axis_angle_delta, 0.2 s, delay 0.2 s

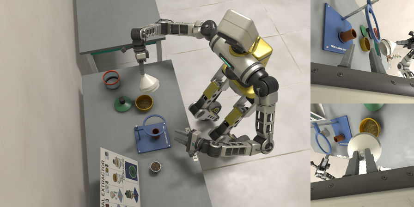R 478 -247 225, 23 47 -85, -24 -82 -52, 15. L 502 141 137, 44 -86 -27, -45 -47 76, 35. Base. Camera 839 631 1482, -22 -46 -86, -86 52 -6

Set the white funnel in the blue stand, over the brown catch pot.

right position: 0.6 5.5 1.2; rotation: 0.96 0.20 -0.21 18.1; gripper: 0.1
left position: -0.3 1.5 2.8; rotation: -0.72 0.69 0.02 16.8; gripper: 2.9
base: 0.0 0.0 0.0
